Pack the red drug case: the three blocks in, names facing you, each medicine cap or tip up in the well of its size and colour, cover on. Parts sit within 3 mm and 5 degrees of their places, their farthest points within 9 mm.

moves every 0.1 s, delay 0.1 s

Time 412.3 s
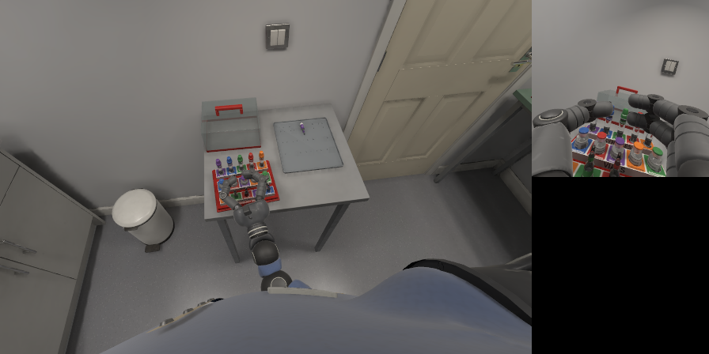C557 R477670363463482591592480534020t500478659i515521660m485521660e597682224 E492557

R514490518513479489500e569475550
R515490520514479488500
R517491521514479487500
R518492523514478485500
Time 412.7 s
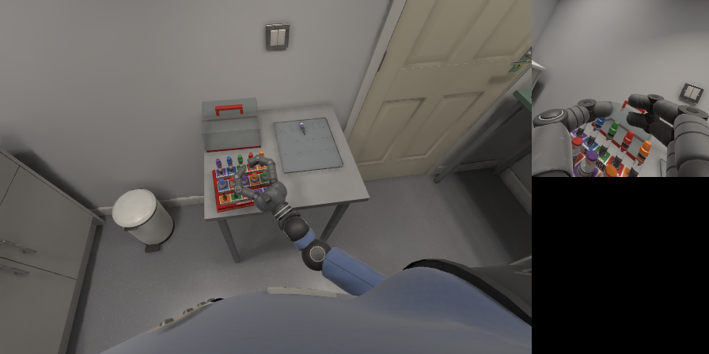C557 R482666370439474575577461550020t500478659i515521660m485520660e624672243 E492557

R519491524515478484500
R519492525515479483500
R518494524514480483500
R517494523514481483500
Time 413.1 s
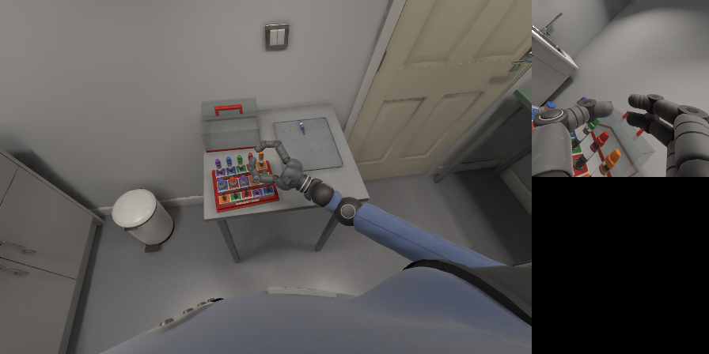C557 R489663379415478547549435558020t500478659i515521660m485520660e646654270 E492557

R516495522513483484500
R516495522512485484500
R515496520511486484500
R515496520511486484500
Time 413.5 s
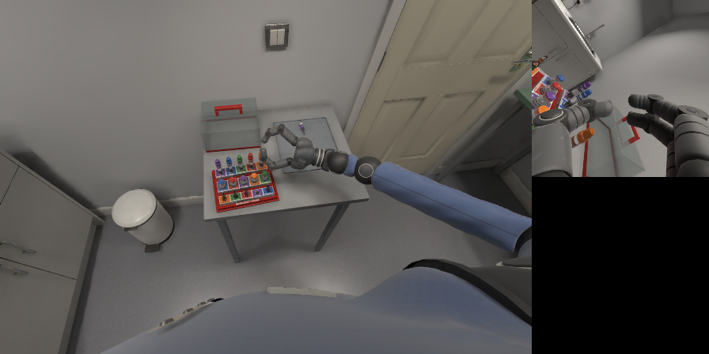C557 R496661389402494520516415551020t500478659i515521660m485520660e656637291 E492557

R514498520510487484500
R514497520510488483500
R514498519510488483500
R513498519510489483500
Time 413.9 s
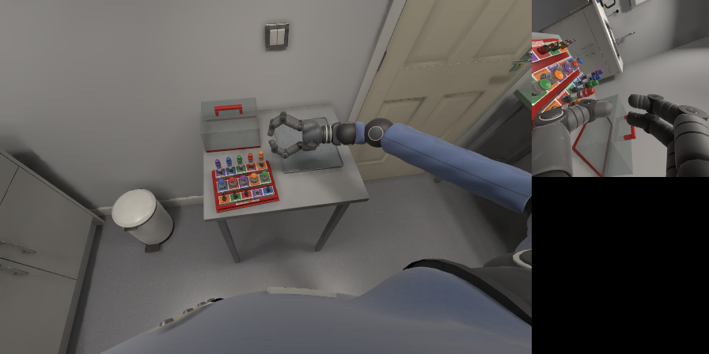C557 R502661397401515503487408538020t500478659i515521660m485520660e658622308 E492557

R512498519510489482500
R513499520510489481500
R513500520510489480500
R513502520510490479500e487465540
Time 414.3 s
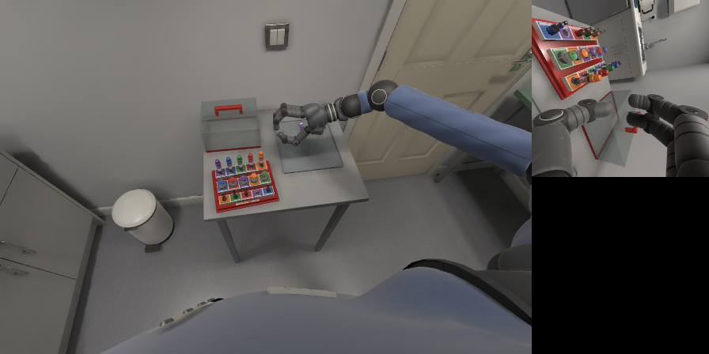C557 R507662404407536493463410522020t500478659i515521660m485520660e656609323 E492557

R514503521510490477500
R515504522510491476500
R515506524510491474500
R515509524509492472500
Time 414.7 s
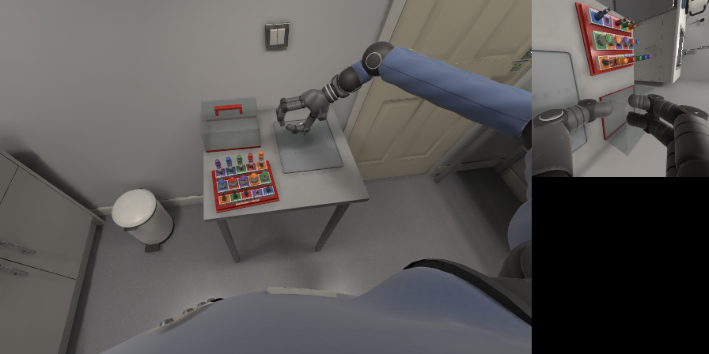C558 R516665414427567489432426500020t500478659i515521660m485520660e650595338 E492557

R515511524509494471500
R514514523508495472500
R513516522507496472500e461472538
R512518522506498472500e457462540
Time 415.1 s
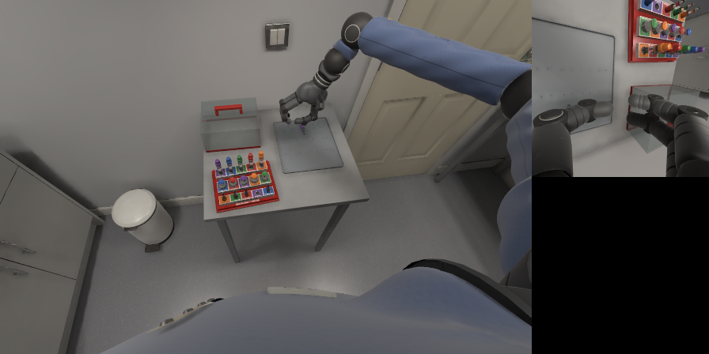C558 R523671425459591493410458486020t500478659i515521660m485520660e638584353 E492557

R514522524505500473500e452458540
R516528526504501476500e452465534
R519535529503502482500e457486525
R520540528502502488500e464506517
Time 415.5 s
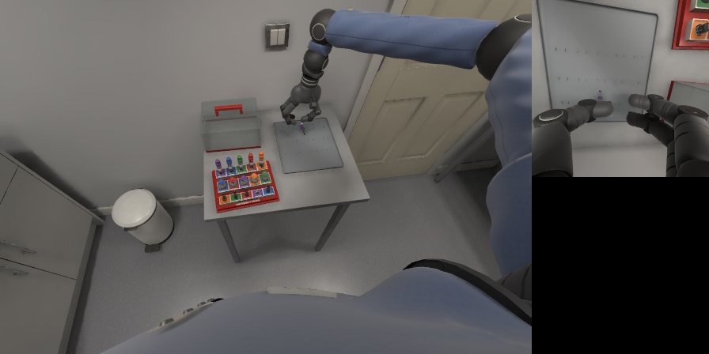C558 R531680434489599498402489484020t500478659i515521660m485520660e621569369 E492557

R516538521
R510530513
R503519504501500499500
R499509500
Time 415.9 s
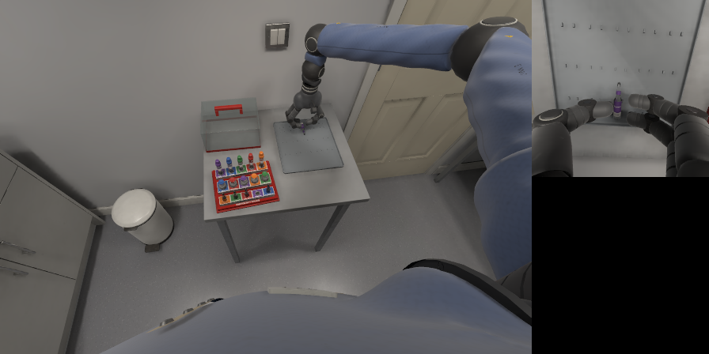C558 R538695444499600499401499485020t500478659i515521660m485520660e611572372 E492557

R497504498
R498502498
hold
R499500499
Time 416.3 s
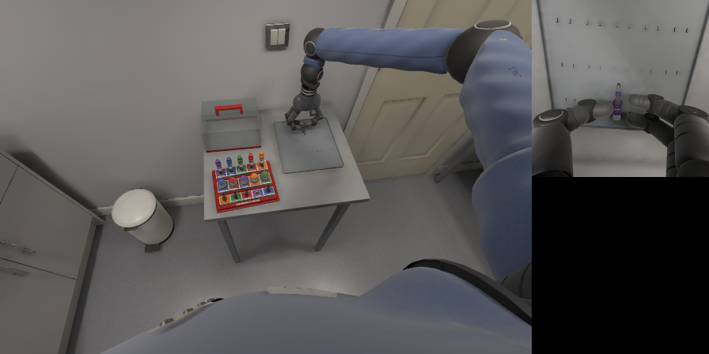C558 R538698444500600500401500485020t500478659i515521660m485520660e610574373 E492557

hold
hold
hold
R501500499
R502503499
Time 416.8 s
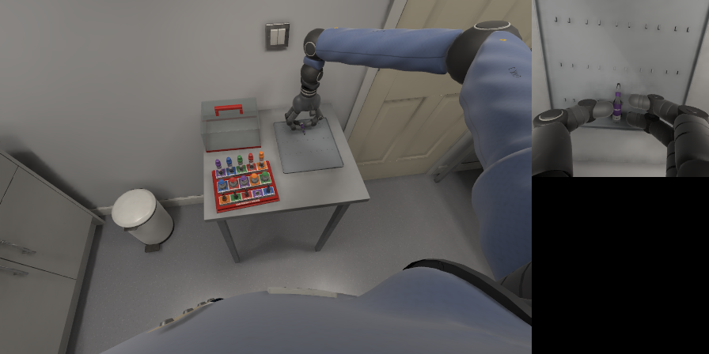C558 R538699444500600500401500485020t500478659i515521660m485520660e610574373 E492557

R502504499
R500504499501500500500
R499504499
R499504498
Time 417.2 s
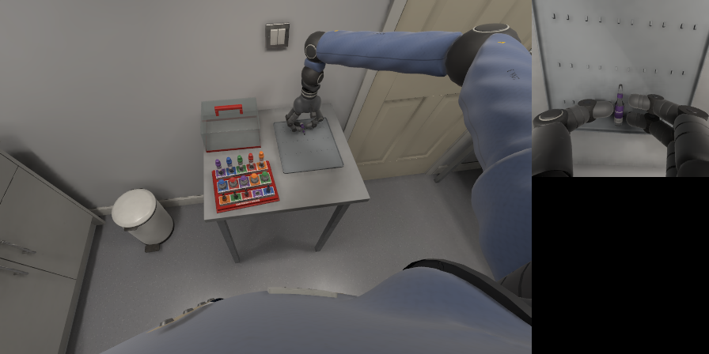C558 R539701445500600500401500485020t500478659i515521660m485520660e610575372 E492557

R499504499
R499504499
R499502499
hold
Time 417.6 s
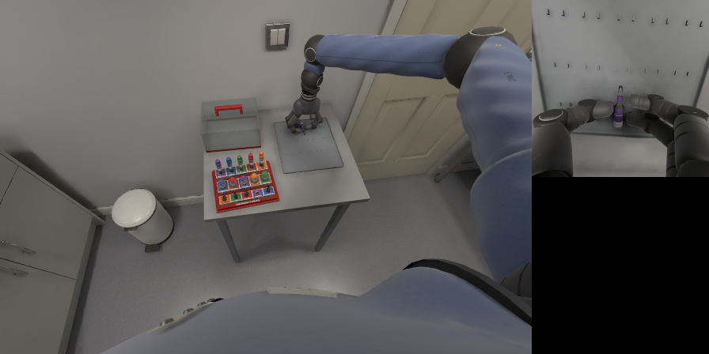C558 R539703445500600500401500485020t500478659i515521660m485520660e609576372 E492557

Rt500501500i500498500m500498500
Rt500505500i500495500m500495500
hold
Rt500504500i500495500m500495500
Rt500504500i500495500m500495500
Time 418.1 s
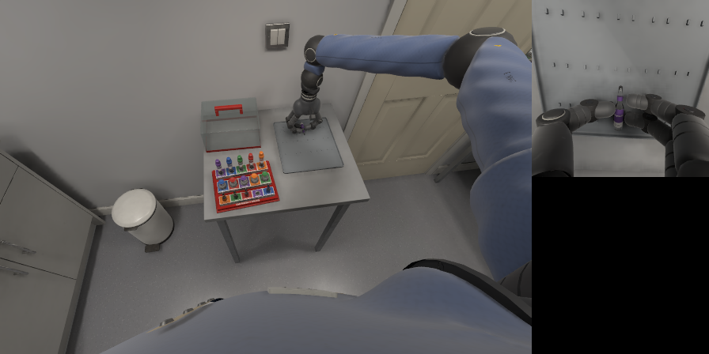C558 R539704445500600501401500485012t500482659i515517660m485517660e609577372 E492557

Ri500495500m500495500
Rt500499500i500495500m500499500
Ri500495500m500500499
Rt500501499i500500499m500498499
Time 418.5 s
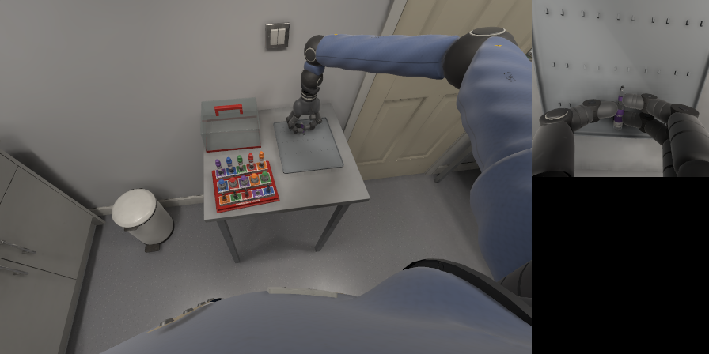C558 R539703445500600501401500485006t500484659i515512660m485514661e609577372 E492557

Rt500504498i500500499m500497499
Rt500505498
Ri500499499
hold
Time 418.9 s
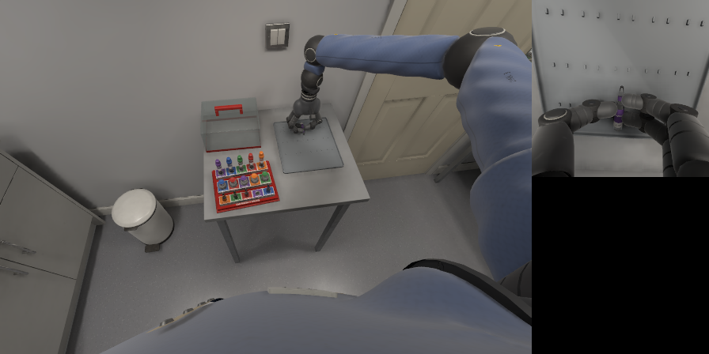C558 R539704445500600501401500485006t500484659i515511660m485513660e609577372 E492557

Ri500498499
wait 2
R499496498
R499492498
R495482490500501501500
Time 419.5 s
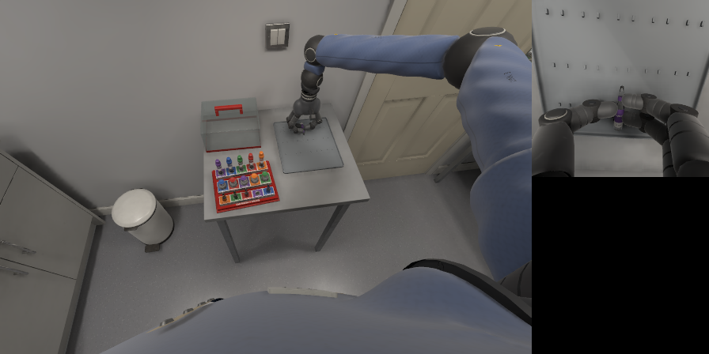C558 R539703444500600500401500485005t500484659i515511660m485513661e609576372 E492557

R488473478501503502500
R482471467502509506500
R479475461503517511500e541501478
R481482462504523516500
